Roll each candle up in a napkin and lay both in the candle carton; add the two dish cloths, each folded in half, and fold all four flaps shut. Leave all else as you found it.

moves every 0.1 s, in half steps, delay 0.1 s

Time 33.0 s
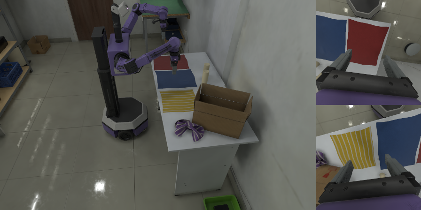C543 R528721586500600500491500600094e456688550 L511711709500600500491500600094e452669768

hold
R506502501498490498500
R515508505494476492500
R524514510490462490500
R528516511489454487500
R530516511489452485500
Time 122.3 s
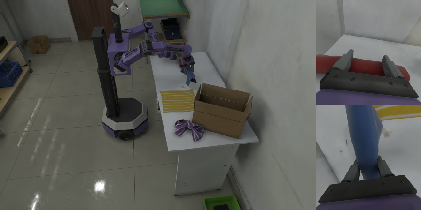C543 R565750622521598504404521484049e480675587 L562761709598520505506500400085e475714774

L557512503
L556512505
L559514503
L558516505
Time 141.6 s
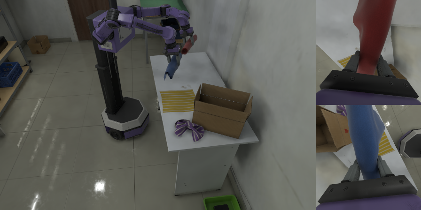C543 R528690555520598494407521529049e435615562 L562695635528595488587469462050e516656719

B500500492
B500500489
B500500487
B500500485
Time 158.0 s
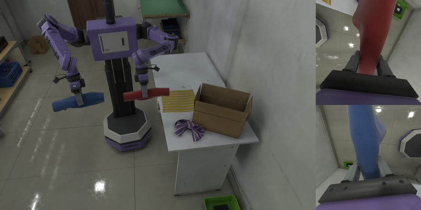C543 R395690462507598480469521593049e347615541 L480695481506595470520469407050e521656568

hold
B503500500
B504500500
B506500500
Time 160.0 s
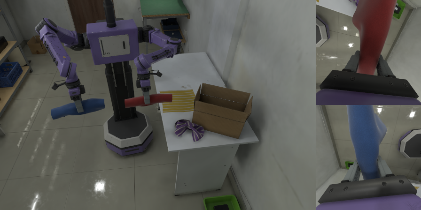C543 R398690448507598480469521593049e350615528 L484695468506595470520470407050e525656555

B503500500
B505500500
B506500500
B507500500
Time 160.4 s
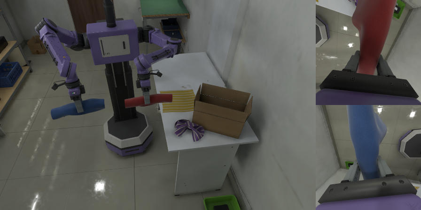C543 R398690448507598480469521593049e350615527 L484695467506595470520469407050e525656554

B509500500
B510500500
B511500500
B511500500
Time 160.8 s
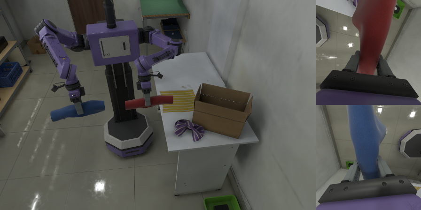C543 R399690444507598480469521593049e351615524 L485695464506595470520469407050e526656551

B511500500
B511500500
B511500500
B510500500
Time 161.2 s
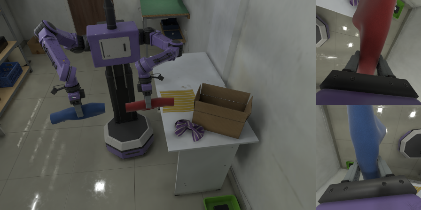C543 R400690440507598480469521593049e352615519 L486695459506595470520470407050e527656546

B508500500
B507500500
B506500500
B505500500
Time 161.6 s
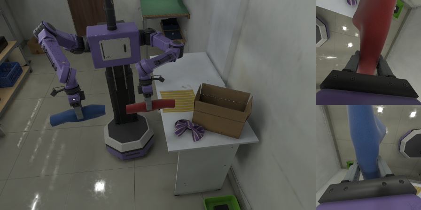C543 R401690436507598480469521593049e353615516 L487695456506595470520470407050e528656543

hold
hold
B501500500
B503500500
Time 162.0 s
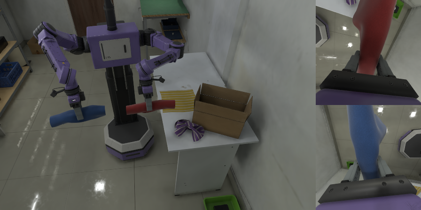C543 R402690435507598480469521593049e353615515 L487695455506595470520470407050e528656542

B505500500
B506500500
B508500500
B509500500
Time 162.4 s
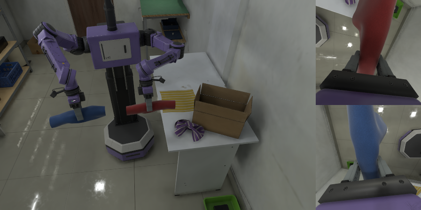C543 R402690434507598480469521593049e354615513 L487695453506595470520469407050e528656540

B510500500
B511500500
B511500499
B511500499
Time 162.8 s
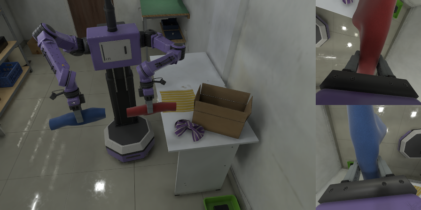C543 R403690430507598480469521593049e355615510 L488695449506595470520469407050e529656537

B511500500
B511500500
B510500500
B509500500
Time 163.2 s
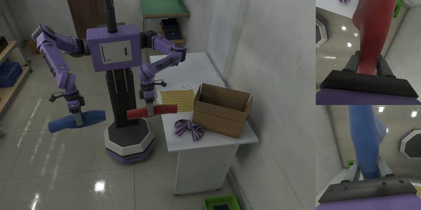C543 R404690426507598480469521593049e356615505 L489695445506595470520470407050e530656532

B507500500
B506500500
B504500500
hold
